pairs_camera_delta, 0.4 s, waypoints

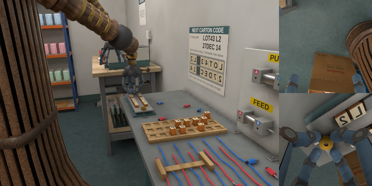R -39 -13 1392, 5 96 29, -91 16 -38, 33, tips 0 -26 179, 26 0 179, 0 27 179, -26 0 179. L -201 -227 1609, 5 95 30, 93 7 -37, 195, tips 0 110 179, 110 0 179, 0 -110 179, -110 0 179. Base. Camera 1271, -5 -95 -30

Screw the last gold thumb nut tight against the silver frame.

R: position x=-1 y=+1 z=+0 rotation rx=-2.1 ry=-44.3 rz=-13.4 grip=-9 thumb thumb_x=+0 thumb_y=+4 thumb_z=+0 index index_x=-5 index_y=+0 index_z=+0 middle middle_x=+0 middle_y=-5 middle_z=+0 ring ring_x=+6 ring_y=+0 ring_z=+0 | L: position x=+0 y=+0 z=+0
